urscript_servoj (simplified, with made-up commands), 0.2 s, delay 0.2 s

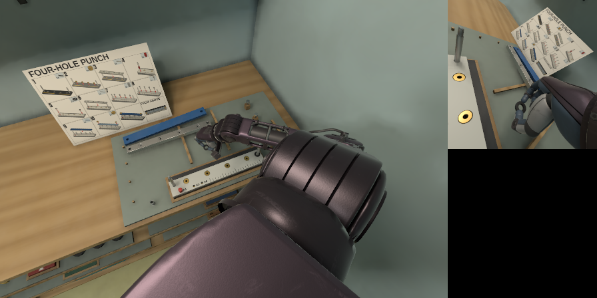R joints -15 47 -8 112 32 -49 18, 384 -282 91, 0 2 -100, 99 14 0, 9, tips 14 24 91, 15 53 92, 5 37 54, -9 35 49, -18 34 44. Torso joints 814. Base. Head -48 60. Camera 94 -53 718, 33 -37 -87, -75 -67 0
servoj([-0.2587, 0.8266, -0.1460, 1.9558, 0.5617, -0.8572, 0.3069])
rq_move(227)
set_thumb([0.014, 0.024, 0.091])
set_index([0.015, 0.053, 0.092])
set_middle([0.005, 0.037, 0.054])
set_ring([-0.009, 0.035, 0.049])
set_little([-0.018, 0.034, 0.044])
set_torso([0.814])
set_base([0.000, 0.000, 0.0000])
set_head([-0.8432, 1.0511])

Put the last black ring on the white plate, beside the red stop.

servoj([-0.0764, 0.8246, -0.3519, 2.0831, 0.6513, -0.9782, 0.1689])
rq_move(255)
set_thumb([0.014, 0.027, 0.089])
set_index([0.016, 0.049, 0.090])
set_little([-0.017, 0.033, 0.045])
set_head([-0.8413, 1.0499])
